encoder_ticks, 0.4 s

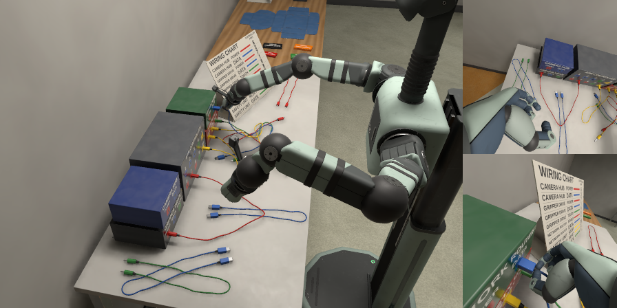R joints 98 9 27 43 54 -6 62, 693 -341 914, 52 7 -85, -6 -99 -11, 0, tips 13 31 91, 16 44 92, 6 37 53, -9 36 47. L joints 149 63 45 90 68 -42 0, 475 315 1153, -11 -84 -53, -64 -35 69, 15, tips 14 -20 90, 14 -58 92, 5 -36 62, -8 -34 55. Torso joints 762. Base. Camera 329 1033 1867, 17 -74 -65, -98 -22 -1
3158,2146,2353,2540,2658,1977,2753,0,13,31,91,16,44,92,6,37,53,-9,36,47,3738,2765,2560,3072,2818,1572,2052,15,14,-20,90,14,-58,92,5,-36,62,-8,-34,55,762,0,0,2048

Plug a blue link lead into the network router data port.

3172,2161,2359,2577,2649,2004,2763,0,18,52,76,21,23,74,6,37,53,-9,36,47,3735,2763,2560,3070,2816,1571,2052,15,14,-20,90,14,-58,92,5,-37,62,-8,-33,55,762,0,0,2049
